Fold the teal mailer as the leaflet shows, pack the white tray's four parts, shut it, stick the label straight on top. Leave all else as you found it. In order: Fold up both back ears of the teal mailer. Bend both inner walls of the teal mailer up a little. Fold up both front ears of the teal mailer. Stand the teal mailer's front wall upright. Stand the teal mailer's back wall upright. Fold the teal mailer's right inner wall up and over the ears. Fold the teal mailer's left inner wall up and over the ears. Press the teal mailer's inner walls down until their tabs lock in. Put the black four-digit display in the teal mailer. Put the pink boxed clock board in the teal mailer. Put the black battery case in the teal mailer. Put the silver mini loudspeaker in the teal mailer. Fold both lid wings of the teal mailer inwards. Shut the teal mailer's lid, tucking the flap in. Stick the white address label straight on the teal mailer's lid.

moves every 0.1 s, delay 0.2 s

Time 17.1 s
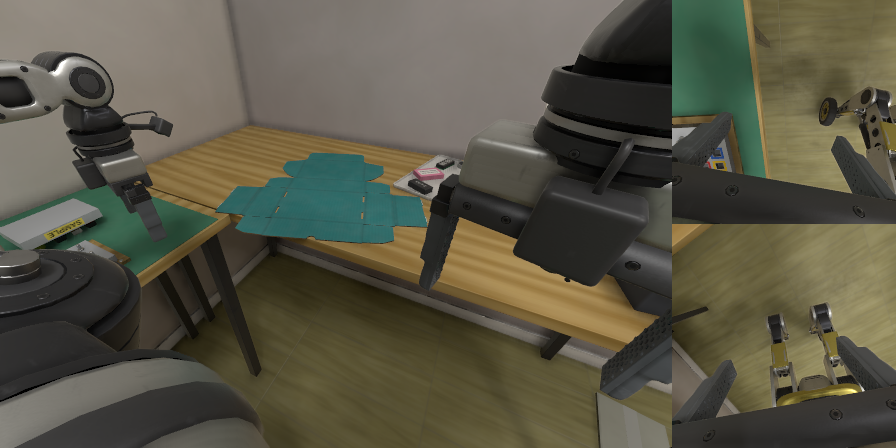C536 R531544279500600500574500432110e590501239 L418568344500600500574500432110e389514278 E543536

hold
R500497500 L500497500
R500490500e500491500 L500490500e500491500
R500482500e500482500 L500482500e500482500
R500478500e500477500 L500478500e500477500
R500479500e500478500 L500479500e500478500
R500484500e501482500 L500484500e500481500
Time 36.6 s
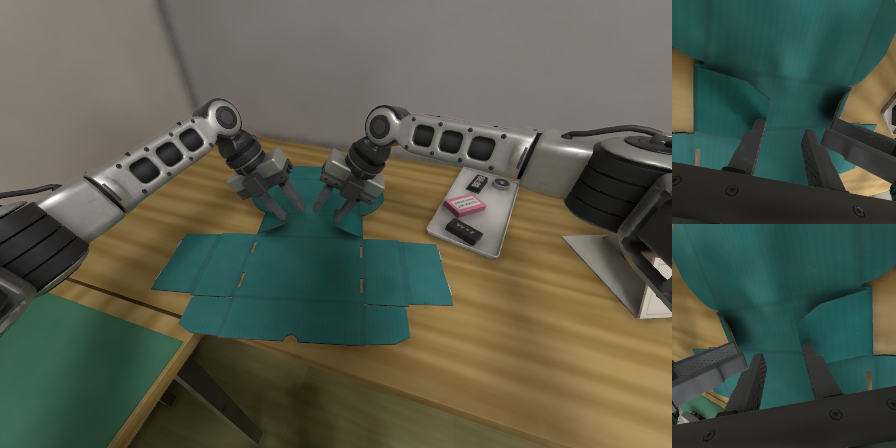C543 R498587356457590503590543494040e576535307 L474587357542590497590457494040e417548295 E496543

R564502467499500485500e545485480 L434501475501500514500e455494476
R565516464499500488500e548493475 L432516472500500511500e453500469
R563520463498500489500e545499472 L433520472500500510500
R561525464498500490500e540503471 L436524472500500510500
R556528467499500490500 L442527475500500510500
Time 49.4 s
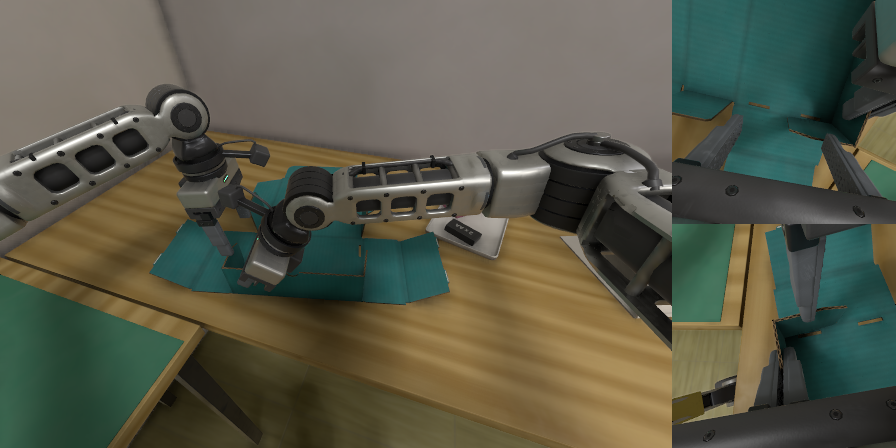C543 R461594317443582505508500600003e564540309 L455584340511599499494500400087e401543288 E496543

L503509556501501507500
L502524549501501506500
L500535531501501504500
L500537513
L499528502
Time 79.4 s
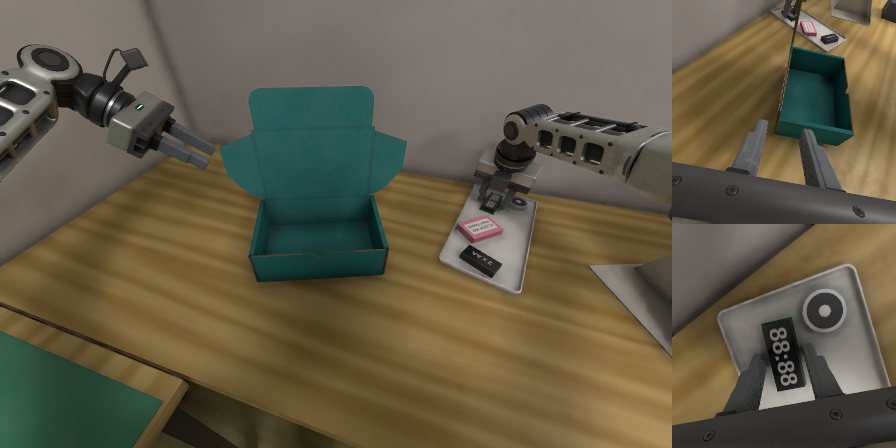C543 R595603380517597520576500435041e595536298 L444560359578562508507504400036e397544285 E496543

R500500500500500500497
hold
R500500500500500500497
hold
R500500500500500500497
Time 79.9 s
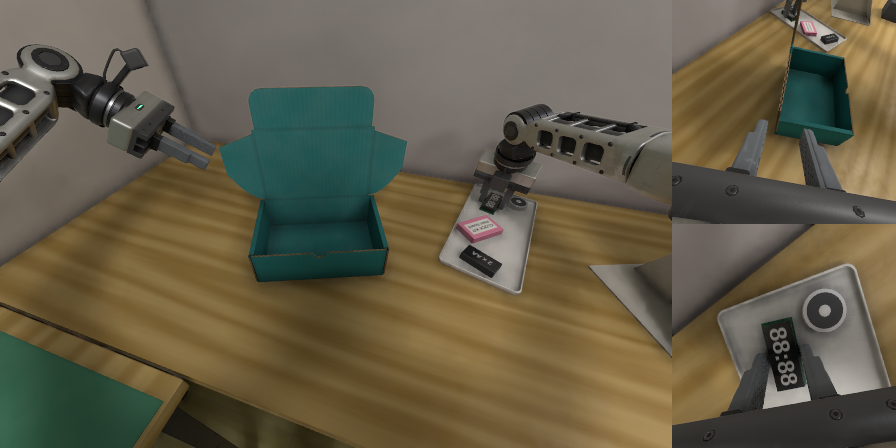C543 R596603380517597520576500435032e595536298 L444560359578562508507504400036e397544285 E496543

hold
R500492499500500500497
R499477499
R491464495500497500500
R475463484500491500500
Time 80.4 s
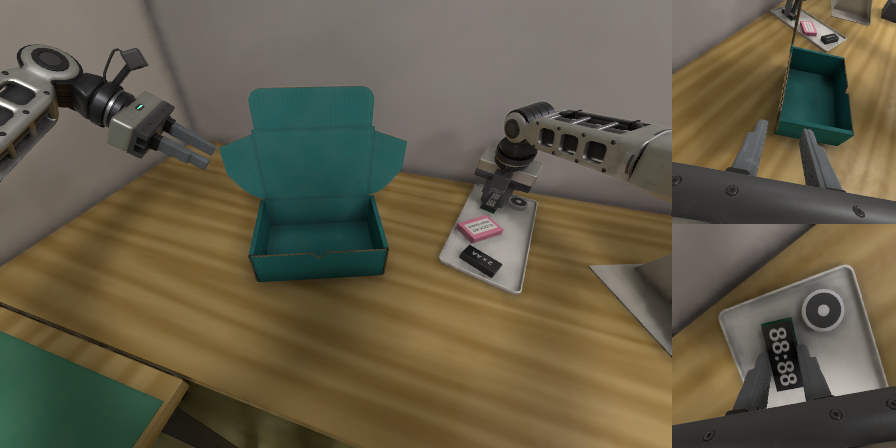C543 R595600379517597519576500435029e595536298 L444560359578562508507504400036e397544285 E496543

R460469474500485500500e522480482
R452479467500482500500e519484484
R447486464499480500500
R445489464499480500500
R444489465500480501500
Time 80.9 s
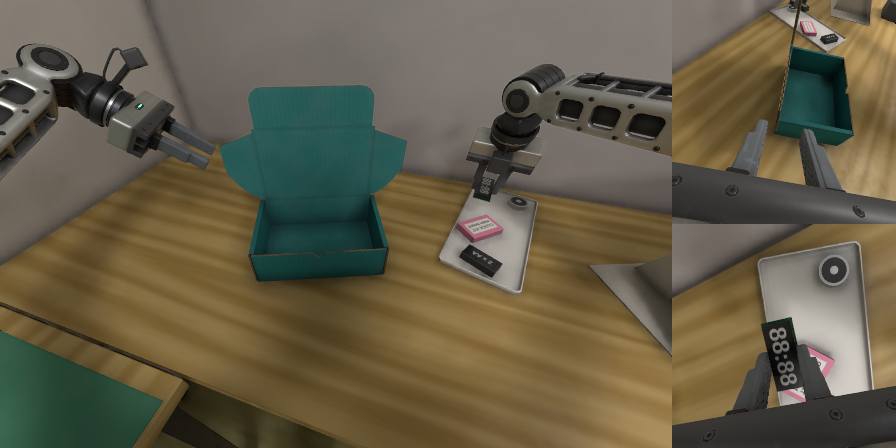C543 R575584366512596524590500457029e605526291 L444560359578562508507504400036e397544285 E496543

R442490466499479501500e497493502
R440491470499480500500e489492509
R437493474499483500500e480493516
R436495478499488500500e473494520
R436497482500493501500e465494523
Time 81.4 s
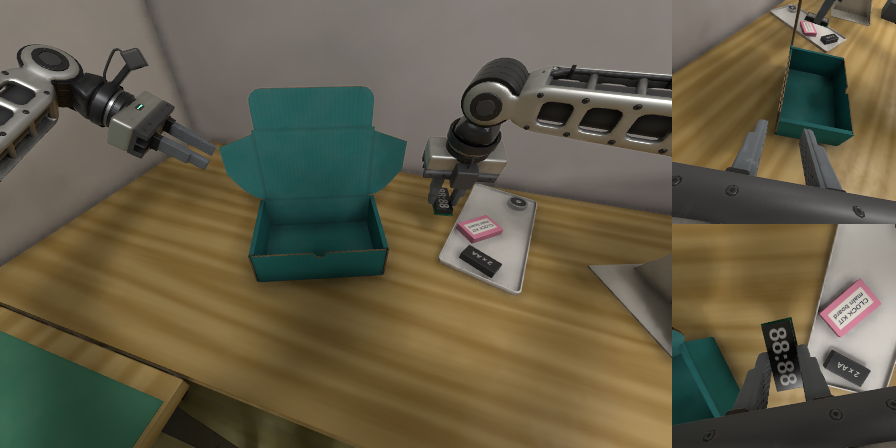C543 R544579349503597526600500491029e601523293 L444560359578562508507504400036e397544285 E496543

R435498487500496501500
R434500490500496500500
R434502492500496500500
R435502493500497500500e444499517
R436501494500497501500e443498512
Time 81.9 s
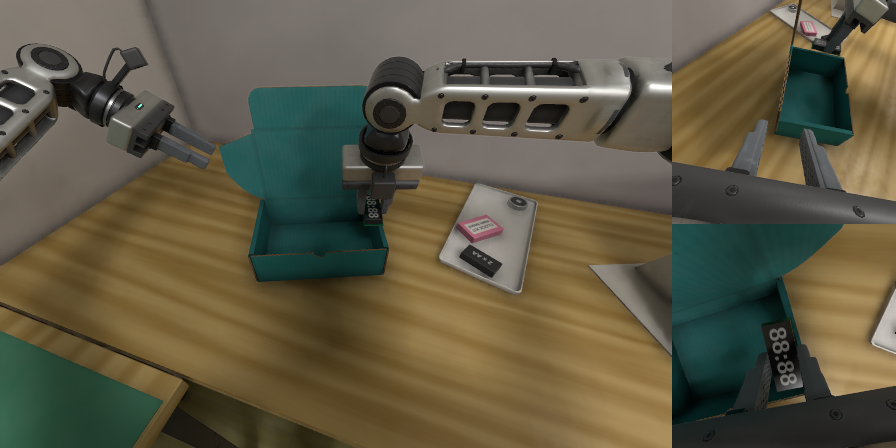C543 R513578343500597526600499501029e583520304 L444560359578562508507504400036e397544285 E496543

R437501494500497501500e444499507
R444503495500497501500
R458508496
R475510498500498500500
R490507499
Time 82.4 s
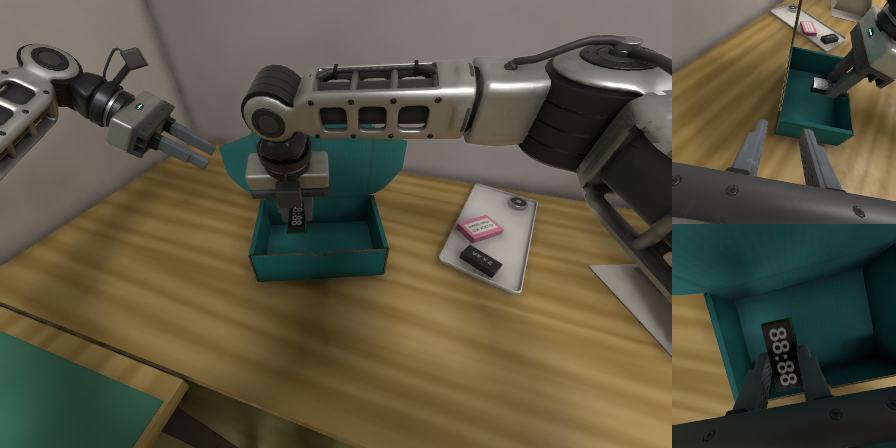C543 R479580339499597526600500506029e550522309 L444560359578562508507504400036e397544285 E496543

R498502500
hold
hold
R500513500
R500526500
R500536500
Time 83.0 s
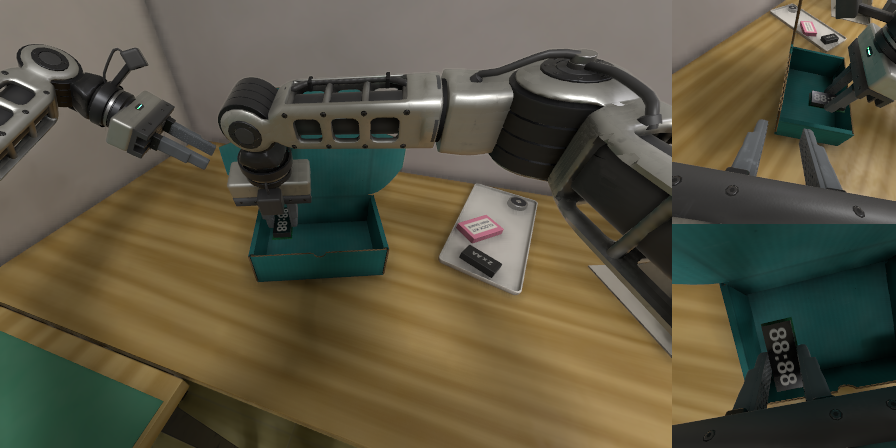C543 R476582339498597525600500507029e547523309 L444560359578562508507504400036e397544285 E496543

R500537500
R500533499501500501500e499514500
R500525500
R500515500
R500508500500500500509
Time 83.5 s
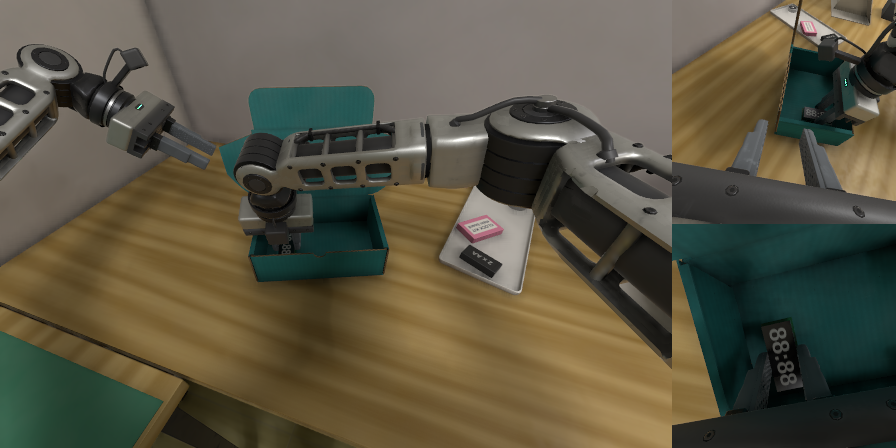C543 R476600339498597526600500507029e546533309 L444560359578562508507504400036e397544285 E496543

hold
R500500500
hold
hold
hold
hold
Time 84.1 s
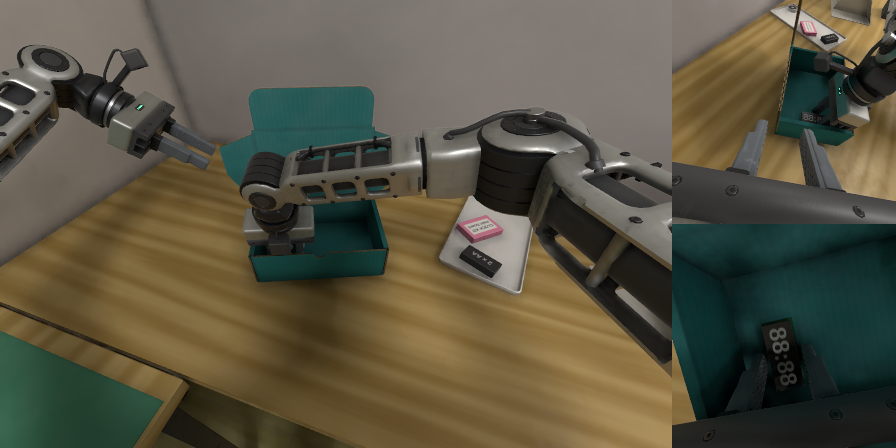C543 R476603339498596526600501507038e546534309 L444560359578562508507504400036e397544285 E496543

hold
R500482500
R501463500
R503447500
R508444500e510469499
R529458503500503499500
R553479505500505499500
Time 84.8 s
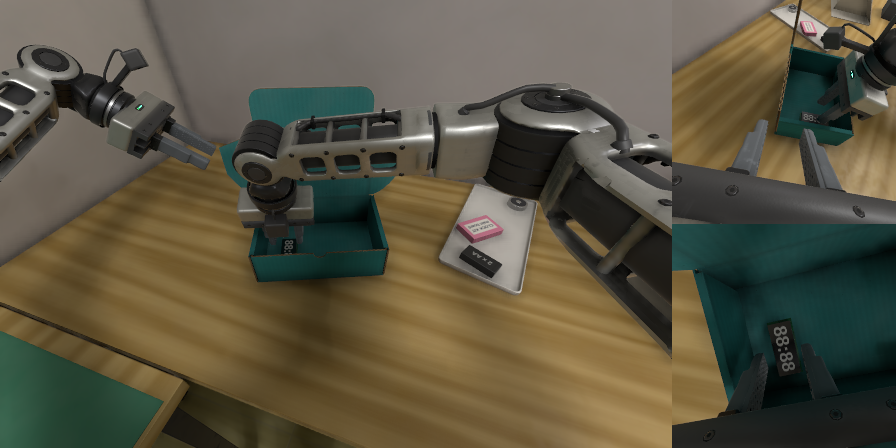C543 R476589339498596526600501507038e548527310 L444560359578562508507504400036e397544285 E496543

R566494507499506500500
R568499507499506500533e561497490
R568500507500505500500e559498485
R568500507500505500500e555499481
R568501507500506500500
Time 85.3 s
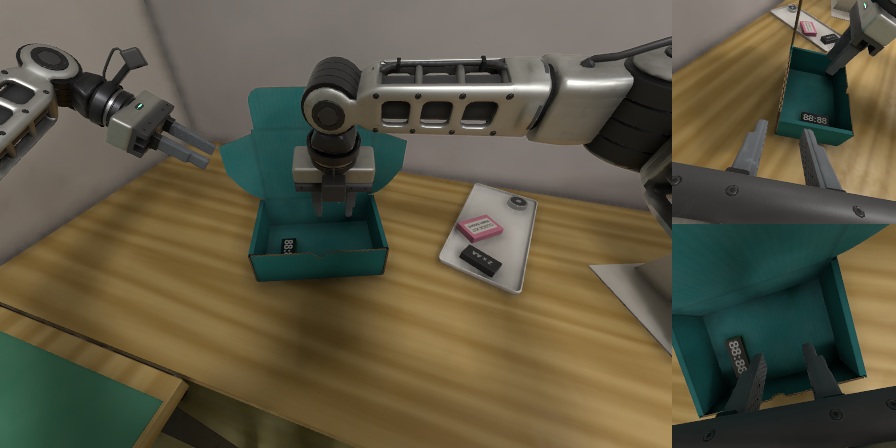C543 R506577342500597526600500498069e578520305 L444560359578562508507504400036e397544285 E496543

R567502508499507499500
R565505510499513499500
R562507511500520499500
R557509512500529500500e520502484
R552510512500537500500
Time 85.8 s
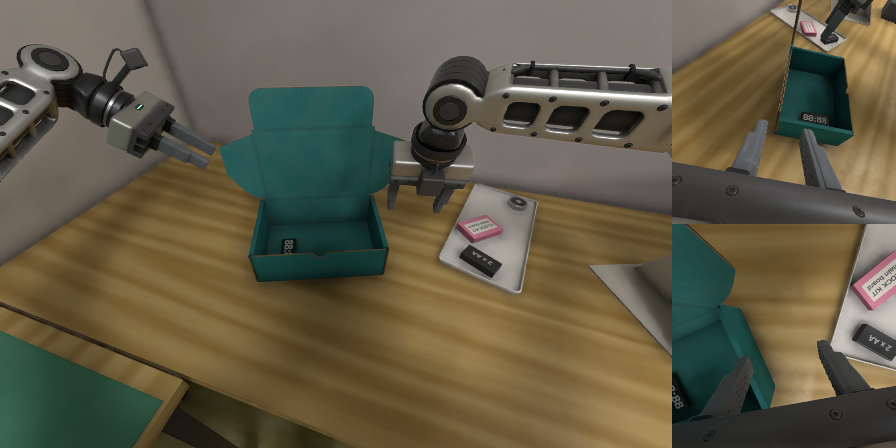C543 R542579346504597525598501481071e602523293 L444560359578562508507504400036e397544285 E496543

R548511513500541500500
R546512513500541499500
R543513512500540499500
R537514511500536500500
R527519508500525500500
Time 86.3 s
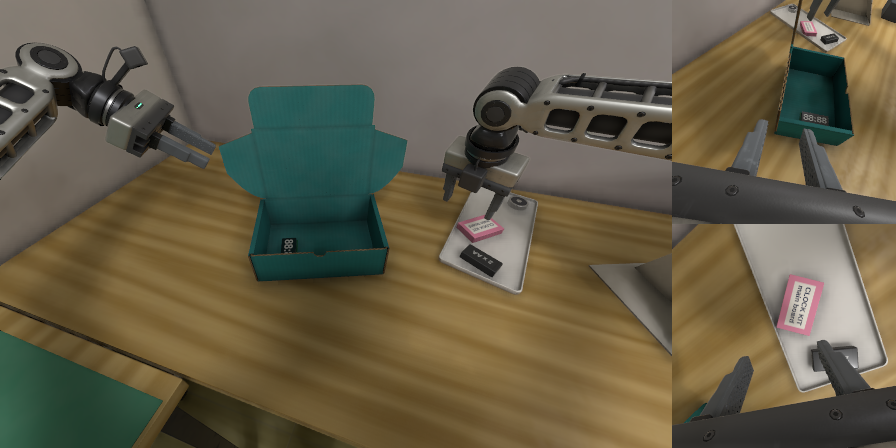C543 R569584353520597516563500423071e605525290 L444559359578562508507504400036e397544285 E496543

R516521505500513499500
R507514502500505499500
R502505501
hold
hold
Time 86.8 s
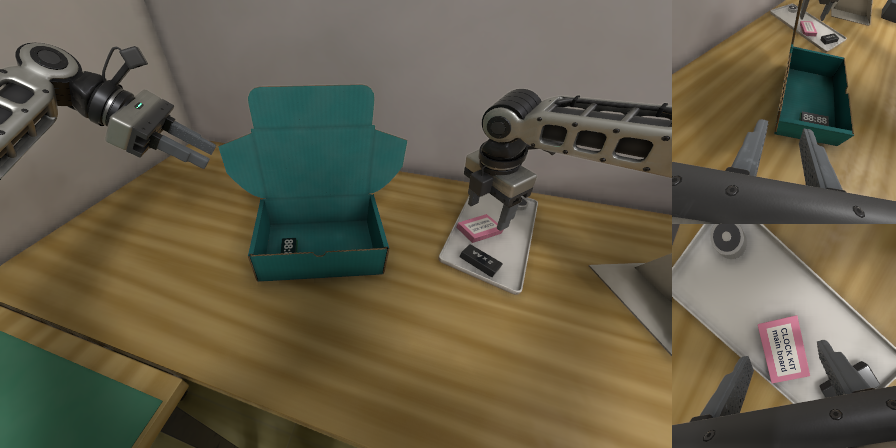C543 R579592356525597509535500406071e604529291 L444559359578562508507504400036e397544285 E496543

R499516499500499500497e499502501
R499529498501498501500
R499526498501498501497
R500513499500499500500
R500504500500500500497
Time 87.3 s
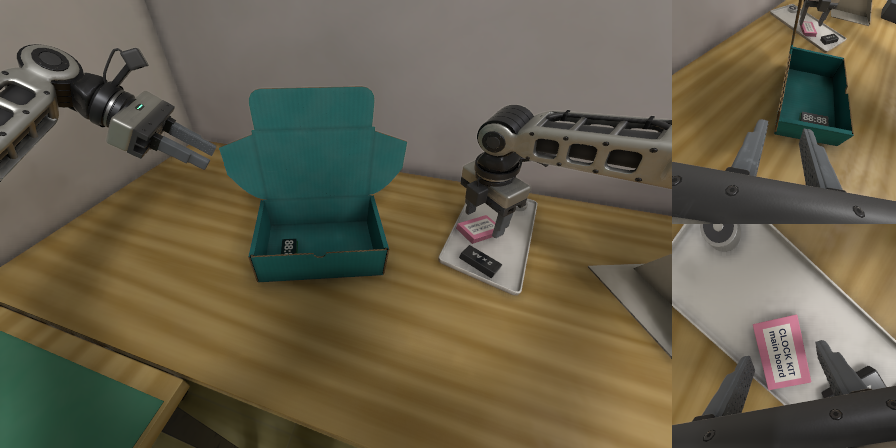C543 R579601355524597510537500407065e604532291 L444560359578562508507504400036e397544285 E496543

R500502500
R500501500500500500497
hold
R500499500500500500497
hold
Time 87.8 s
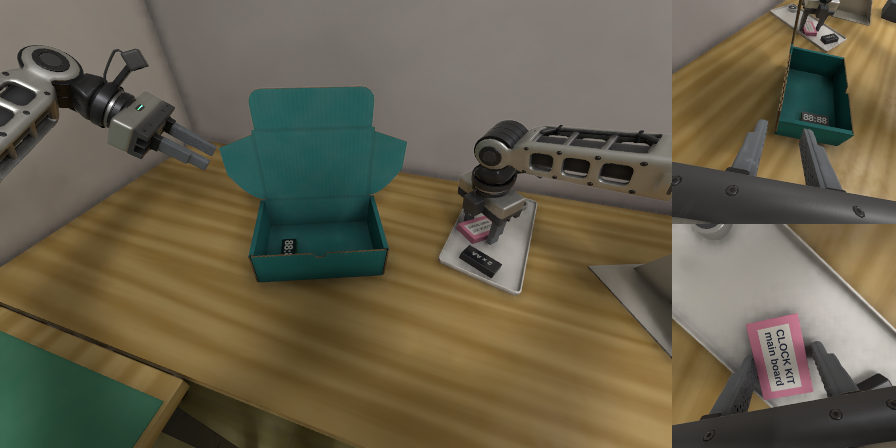C543 R579603355524597510537500407059e604532291 L444560359578562508507504400036e397544285 E496543

R500500500500500500497
hold
R500500500500500500497
hold
R500490500500500500497
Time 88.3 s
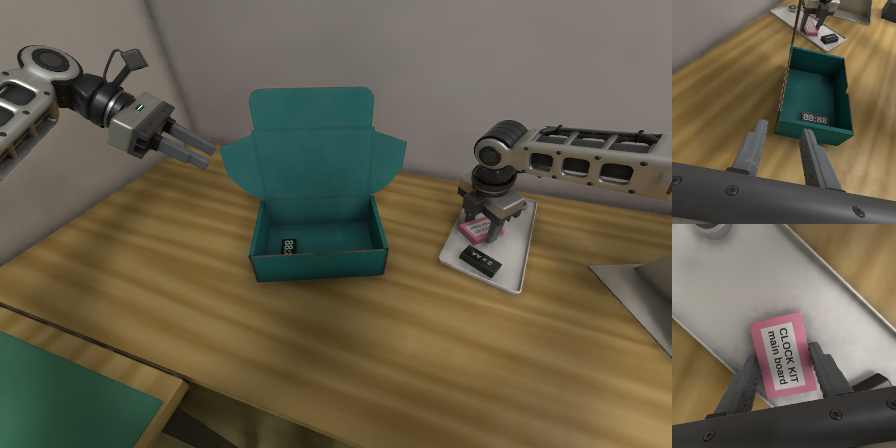C543 R579603355524597510537500407052e604532291 L444560359578562508507504400036e397544285 E496543

R499473500
R492463499500494500500
R480464496500482500500
R468470494500471500500e500485499
R460478492500464500500e498488501
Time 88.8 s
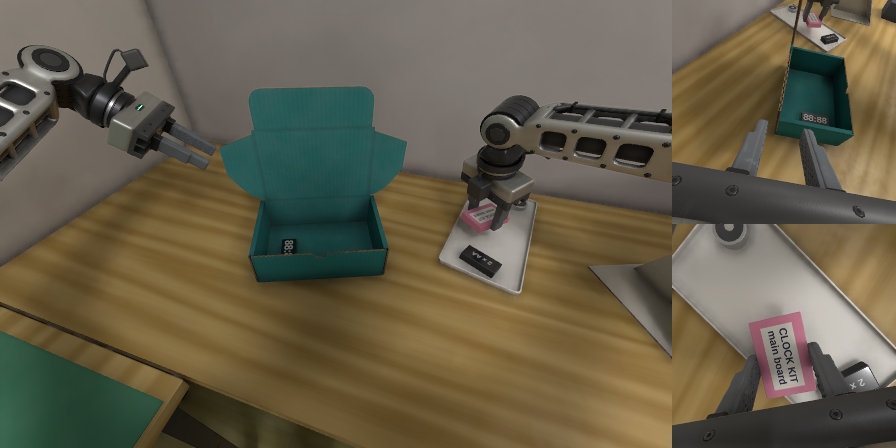C543 R575590355522597513548501412051e605528290 L444560359578562508507504400036e397544285 E496543

R455483491500460500500e496493503
R453486492500458500500e493493505
R451488492500460500500
R448489492500463500500
R442492493500470500500
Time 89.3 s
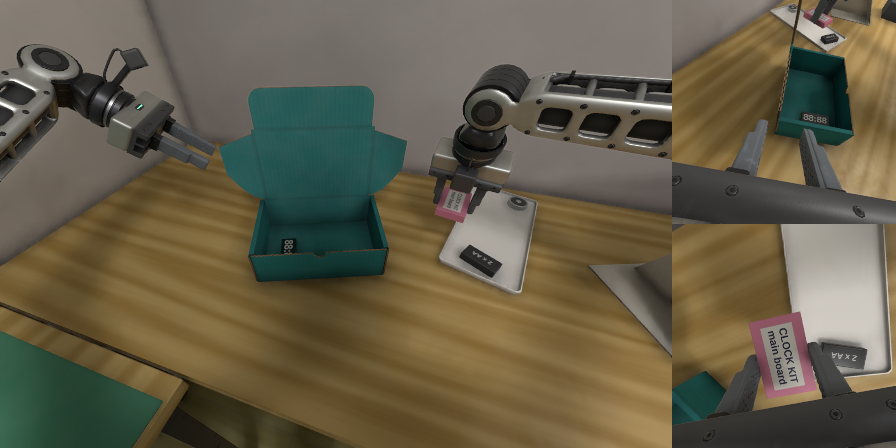C543 R551580350509597525594500465051e603522292 L444559359578562508507504400036e397544285 E496543

R436496494500481500500
R432498495500488500500e456496526
R433500495500491500500e451495524
R442505496500492500500e457500518
R457511498500494501500e467504512
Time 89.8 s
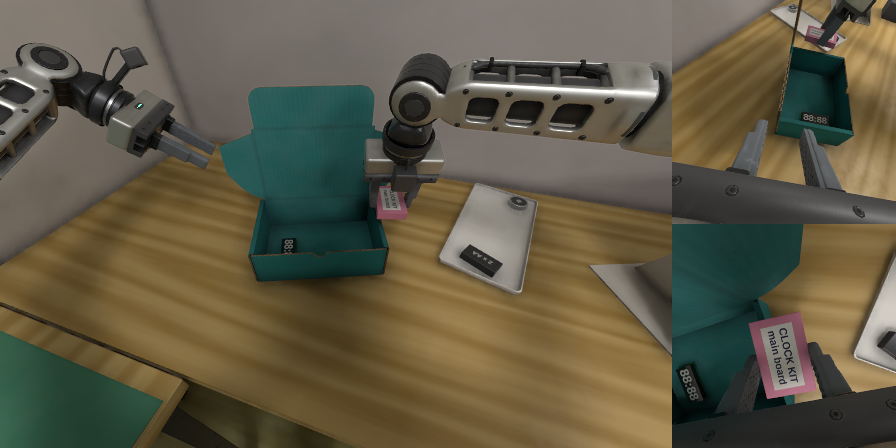C543 R518578347500596526600500501051e583521304 L444560359578562508507504400036e397544285 E496543

R474510499500497501500
R490505499
hold
hold
hold
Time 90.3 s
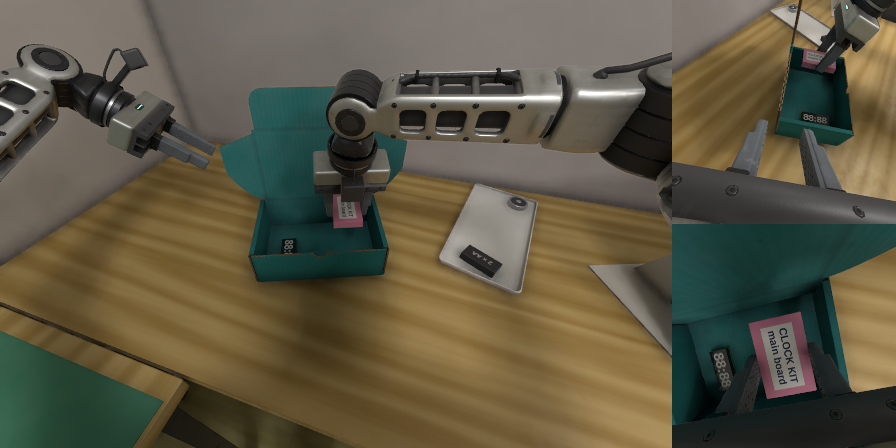C543 R505581347498597526600500506051e573522307 L444560359578562508507504400036e397544285 E496543

R500513500500499500500
R500527501
R501536501
R500537500
R500533499
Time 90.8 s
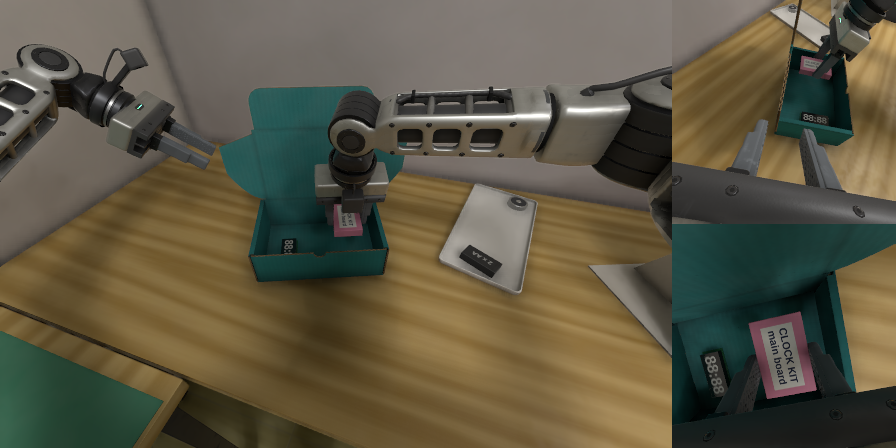C543 R505591347498597526600500507051e573527308 L444560359578562508507504400036e397544285 E496543

R500525500
R500515500
R500508500500500500509
hold
R500500500
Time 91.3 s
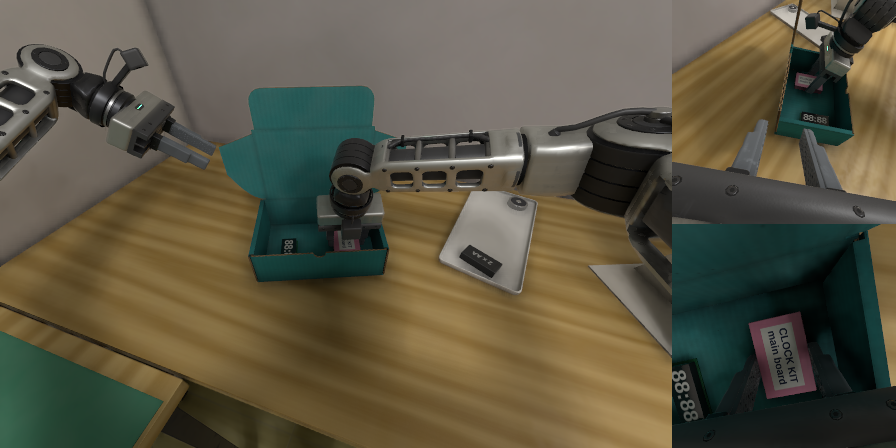C543 R505602347498597526600500507051e572534308 L444560359578562508507504400036e397544285 E496543

hold
hold
R501499500
hold
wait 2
R499481500e501487501
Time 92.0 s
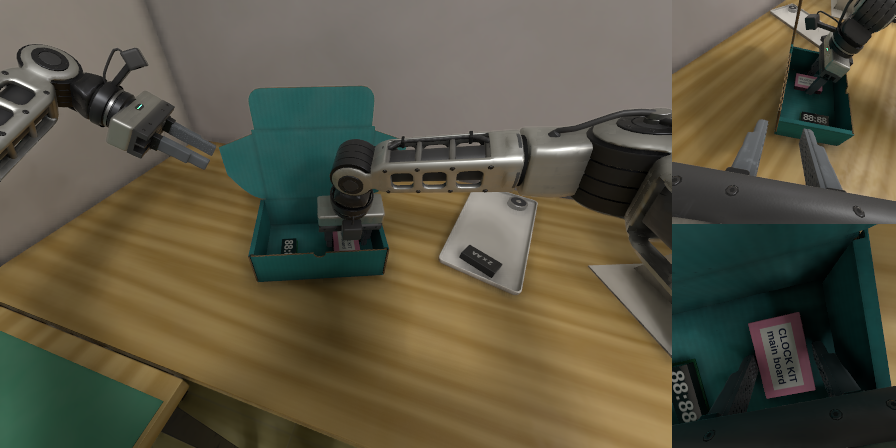C543 R505602347498597526600500507060e572534308 L444560359578562508507504400036e397544285 E496543

R500460500e504477499
R506443499e508470497
R515442497e516470493
R538460494500497500500
R559483491500495500500
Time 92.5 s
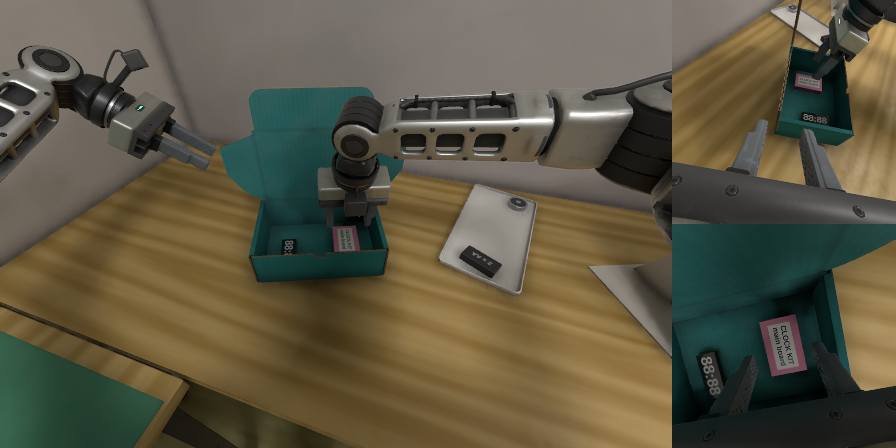C543 R508582346498597526600500507060e577522306 L444560359578562508507504400036e397544285 E496543

R572498489499495500500
R572503488499493499497e560504461
R571509487500485499500e558508453
R569514487500476500497e552511448
R567520486500468500500
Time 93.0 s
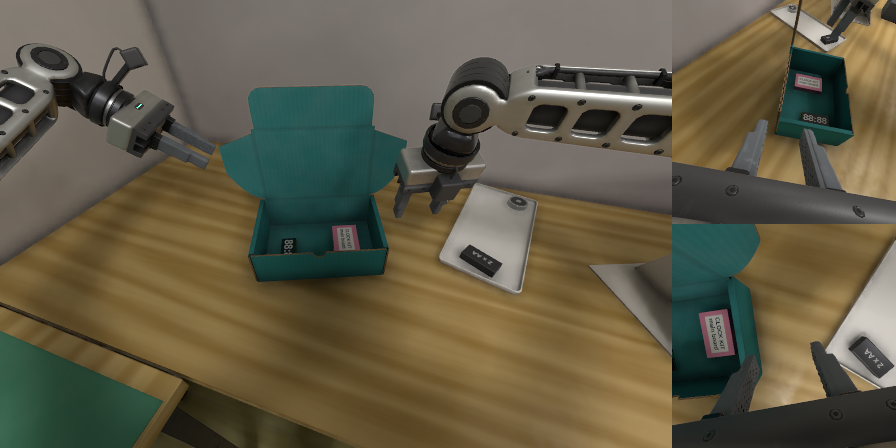C543 R543578340494596526597500523057e607523288 L444560359578562508507504400036e397544285 E496543

R560523486500465499497
R543527489500473499500
R525527494500485499497
R511518498500493499500
R504506500500498500497
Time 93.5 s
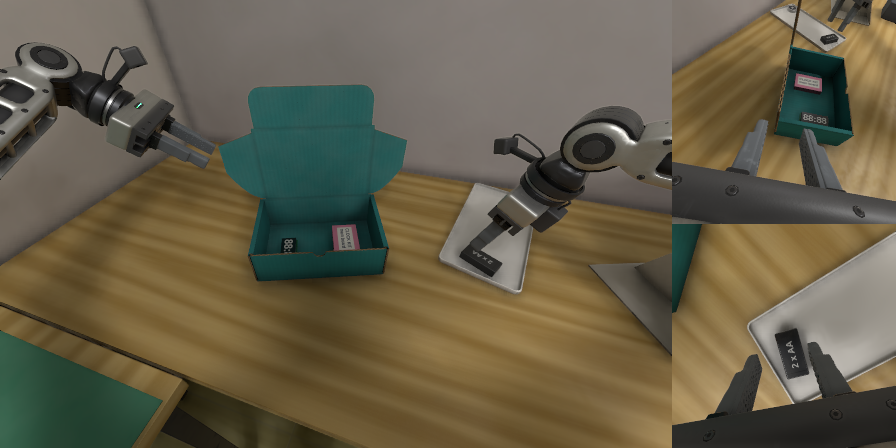C543 R569591334483597520576500565048e622530267 L444559359578562508507504400036e397544285 E496543

hold
hold
R501516500
R502530500500500499500
R502526500
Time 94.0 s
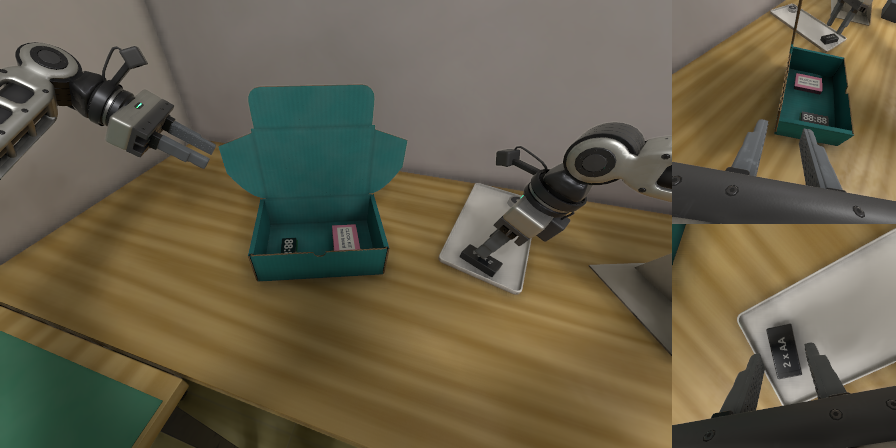C543 R570594334482597519575500566045e623531266 L444559359578562508507504400036e397544285 E496543

R501512501500501500497
R500504501
R500502500500500500497
hold
R500500500500500500497
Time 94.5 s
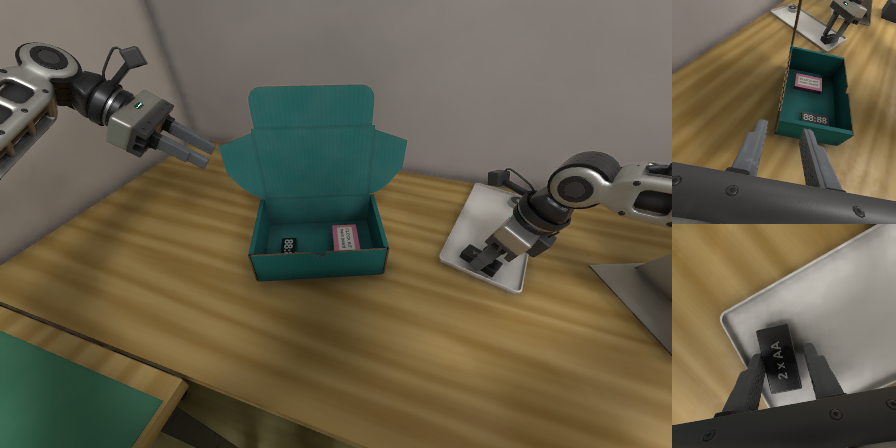C543 R571602334483597519575500566039e622532267 L444559359578562508507504400036e397544285 E496543

hold
R500500500500500500497
hold
R500500500500500500497
hold
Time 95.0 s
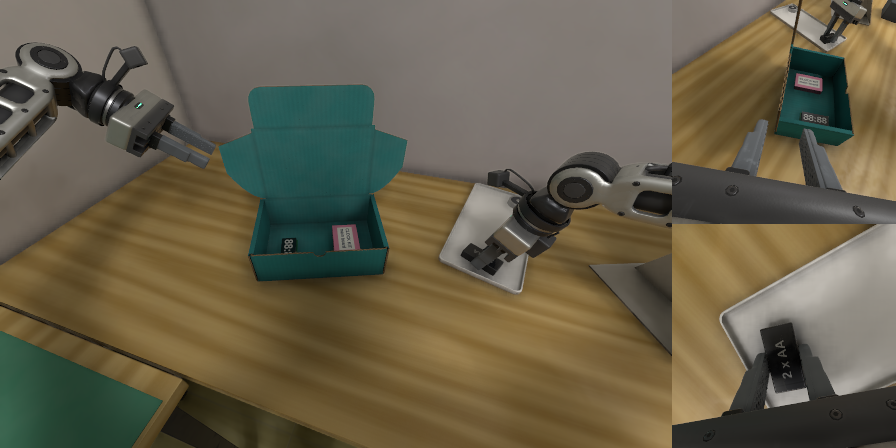C543 R571602334483597519575500566032e622532267 L444559359578562508507504400036e397544285 E496543

R500500500500500500497
hold
R500497500
R499483500
R496468501500502500500
R483460504500510500500e495488509
R468460507500519500500e489485521
R453467510500527500500e479486536
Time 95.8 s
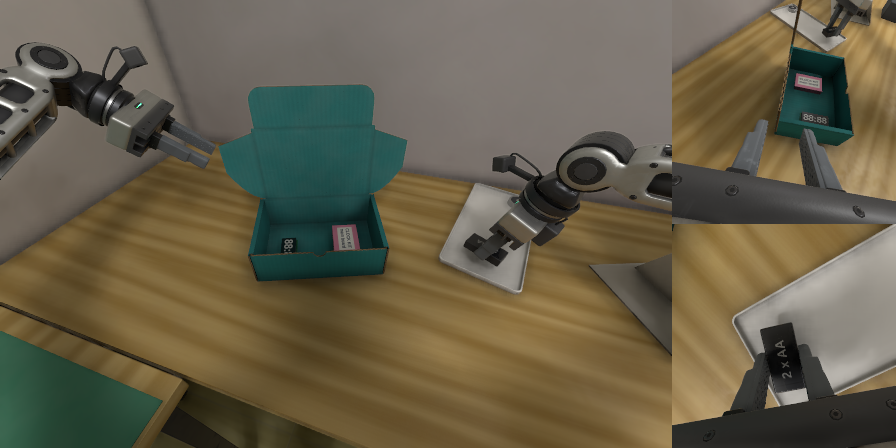C543 R568591335484597520579500561032e622530268 L444560359578562508507504400036e397544285 E496543

R445475511500530500500e467485546
R439483510500527500500
R438488507500522500500
R436492503500514501500
R435496502500507501500
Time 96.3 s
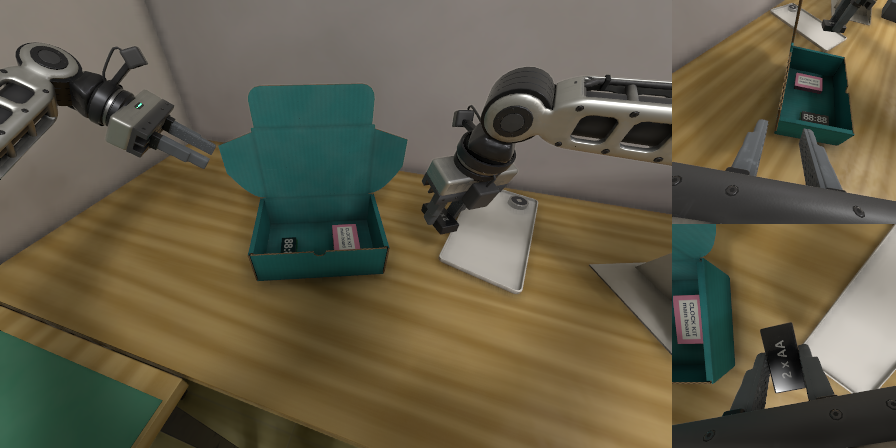C543 R539578340496597525598499519032e604522291 L444559359578562508507504400036e397544285 E496543

R435500501500504500500e447494531
R435501500500503500500e444494526
R436502499500503500500e441497521
R440503499500503501500e445501515
R453507500
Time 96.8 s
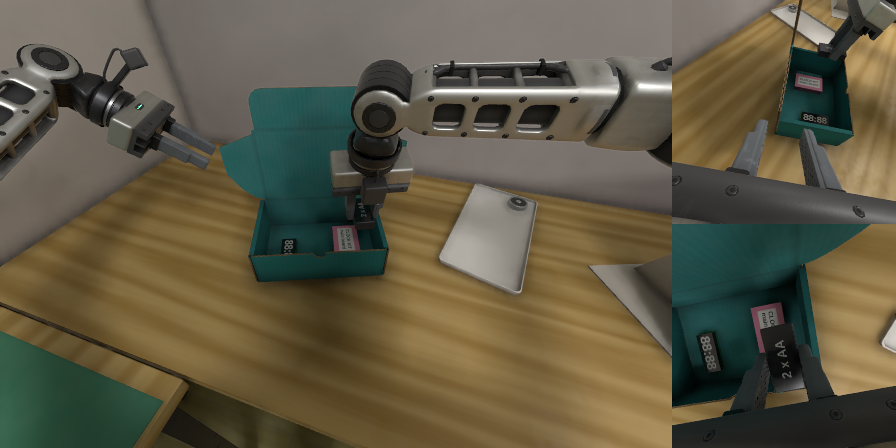C543 R504578340498597525600499510032e575520307 L444560359578562508507504400036e397544285 E496543

R468510500501501501500
R484508500
R495503500500500500500
hold
hold
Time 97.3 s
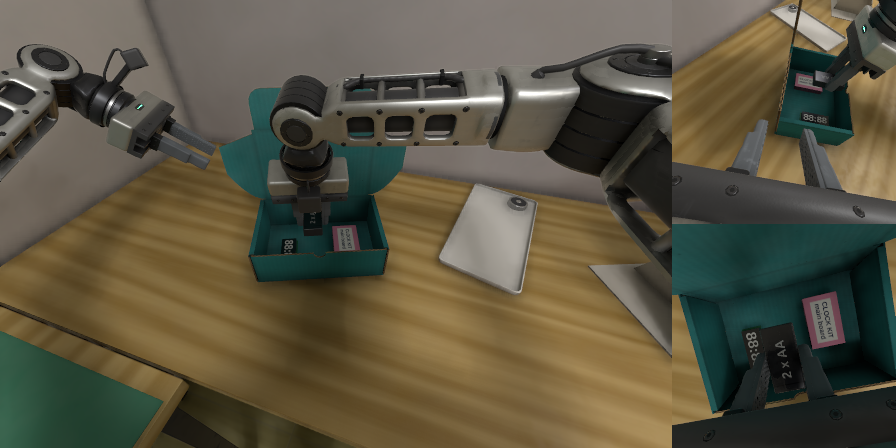C543 R489581340498597526600500507032e560522309 L444560359578562508507504400036e397544285 E496543

R500513500
R500527500
R500537499
R500538499
R500533499e498513501
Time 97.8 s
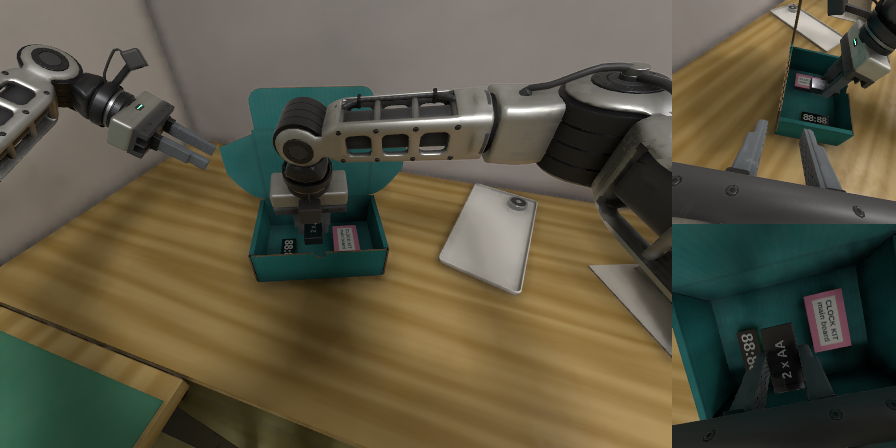C543 R489591340498597526600500507032e560527310 L444560359578562508507504400036e397544285 E496543

R500525500e498510500
R500515500
R500508500500500500509
hold
R500500500
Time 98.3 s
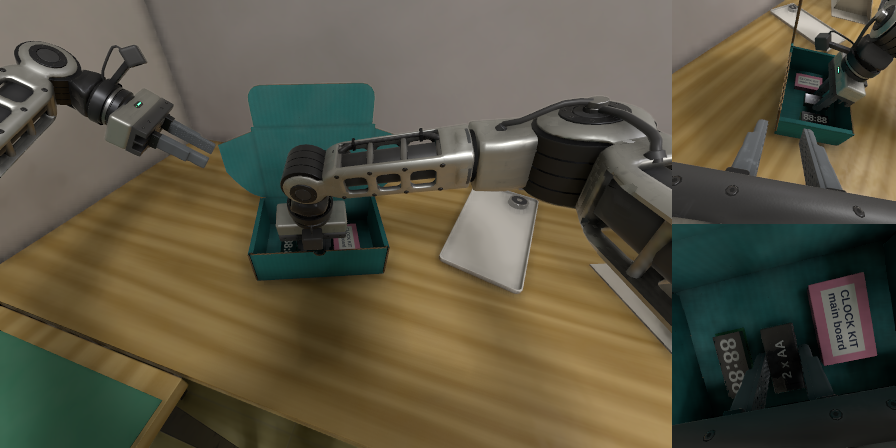C543 R489602340498597526600500507032e559532310 L444559359578562508507504400036e397543285 E496543

R500499500
hold
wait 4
R500481500
R501461500
R504445500e509469498
